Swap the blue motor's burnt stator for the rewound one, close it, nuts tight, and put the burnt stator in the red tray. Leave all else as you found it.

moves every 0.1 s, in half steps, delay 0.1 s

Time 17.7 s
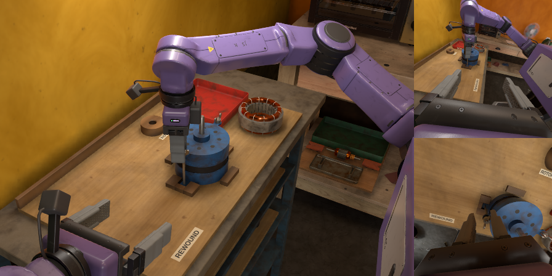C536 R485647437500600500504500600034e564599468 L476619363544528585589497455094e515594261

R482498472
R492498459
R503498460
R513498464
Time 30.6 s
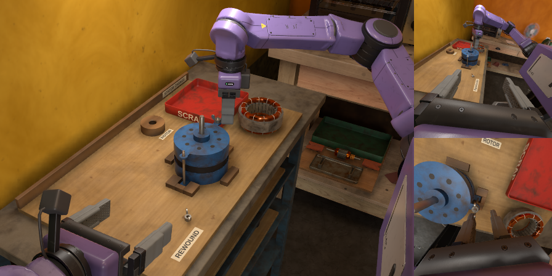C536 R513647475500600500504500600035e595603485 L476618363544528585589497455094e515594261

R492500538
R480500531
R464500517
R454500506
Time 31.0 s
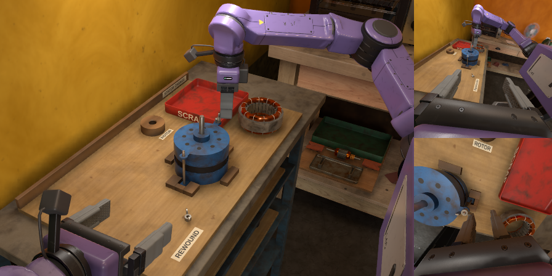C536 R512647480500600500504500600034e595603485 L476618363544528585589497455094e515594261

R446500503
R450500500
R460502491
R475500478
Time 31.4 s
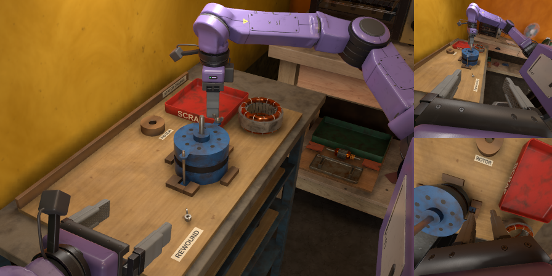C536 R504647481501600500504500600034e588602483 L476619363544528585589497455094e515594261

R487500464
R496498459
R506498461
R519498471
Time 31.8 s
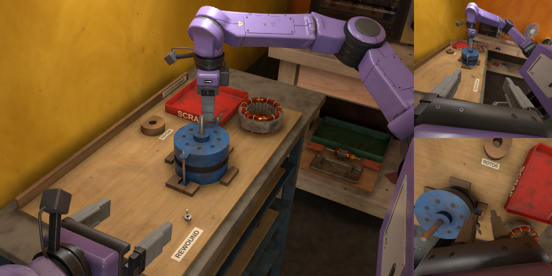C536 R502647476500600500504500600034e585601482 L476618363544528585589497455094e515594261

R535498485
R549498493
R554500496
R550500500
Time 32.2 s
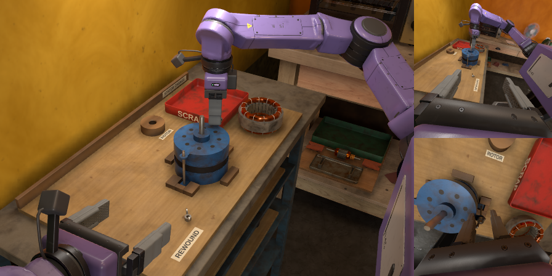C536 R507647473500600500504500600034e589602483 L476619363544528585589497455094e515594261

R540500509
R526500520
R515500535
R504500541
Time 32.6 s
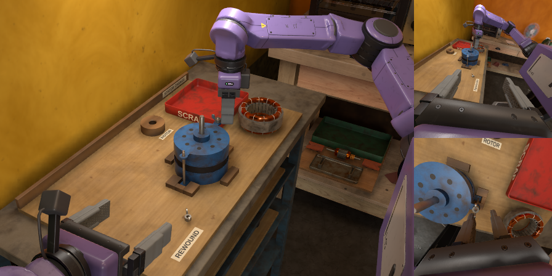C536 R513647474500600500504500600035e595603485 L476619363544528585589497455094e515594261

R494500539
R478500530
R464500517
R454500506
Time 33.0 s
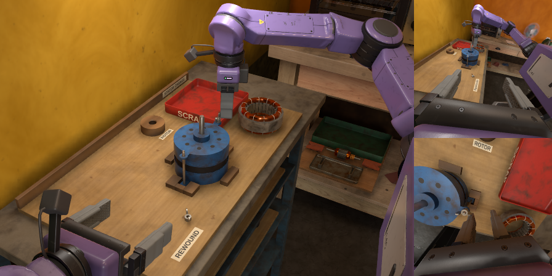C536 R512647480500600500504500600035e595603485 L476618363544528585589497455094e515594261

R448500503
R450500500
R460500491
R473498477
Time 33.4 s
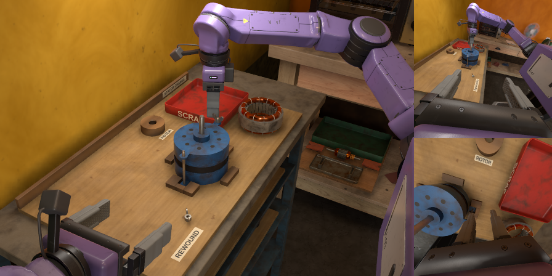C536 R504647481501600500504500600034e588601483 L476619363544528585589497455094e515594261

R486498463
R496500459
R508500462e507508505
R521500472
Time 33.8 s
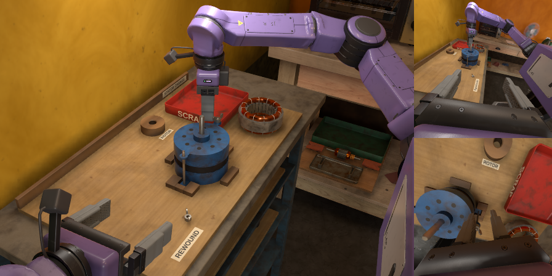C536 R501647476500600500504500600034e584601481 L476618363544528585589497455094e515594261

R537498486
R548498495
R554498496
R550498500
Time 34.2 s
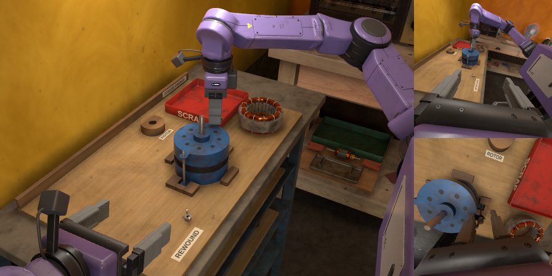C536 R507647473500600500504500600034e589602483 L476619363544528585589497455094e515594261

R540498509
R525500522
R515500535
R505500539
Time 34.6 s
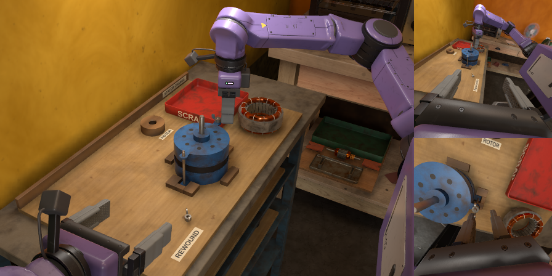C536 R513647475500600500504500600035e595604485 L476619363544528585589497455094e515594261

R495500537
R479500528
R462502516
R451500507
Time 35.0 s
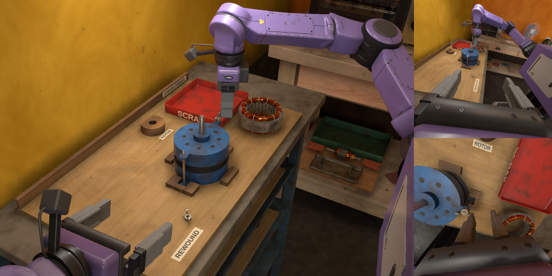C536 R512647480500600500504500600035e595604486 L476618363544528585589497455094e515594261

R446500503
R450500500
R460500491
R475500478
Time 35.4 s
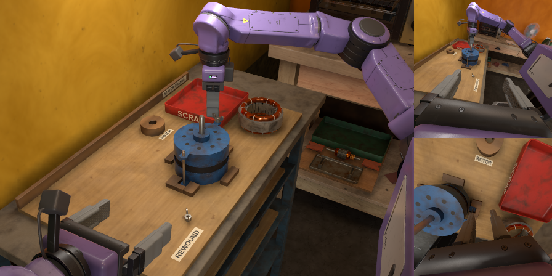C536 R504647481501600500504500600034e588602483 L476619363544528585589497455094e515594261

R487500466
R498500460
R508500462
R510498472
